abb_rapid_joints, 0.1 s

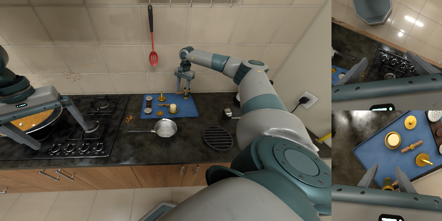R joints 90 61 -88 79 -90 92 -93, 638 -530 145, 0 1 -100, 94 34 0, 58. L joints 106 35 -85 116 -72 96 -98, 505 131 281, 0 0 -100, 0 100 0, 128. Torso joints 735. Head -33 43. Camera 125 -47 605, 61 -40 -69, -55 -84 0
T_ROB_R: MoveAbsJ [90.4,61.5,-88.0,78.8,-89.8,92.3,-92.8], vmax, fine, tool0;
T_ROB_R: g_MoveTo 57.8;
T_ROB_L: MoveAbsJ [105.9,35.0,-85.4,115.7,-72.3,96.5,-97.7], vmax, fine, tool0;
T_ROB_L: g_MoveTo 128.0;
Set_torso [734.8];
Set_head [-33.3,43.1];

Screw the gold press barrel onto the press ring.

T_ROB_R: MoveAbsJ [89.8,58.4,-88.0,64.5,-90.9,91.4,-110.1], vmax, fine, tool0;
T_ROB_L: MoveAbsJ [105.9,35.0,-85.4,115.8,-72.3,96.5,-97.8], vmax, fine, tool0;
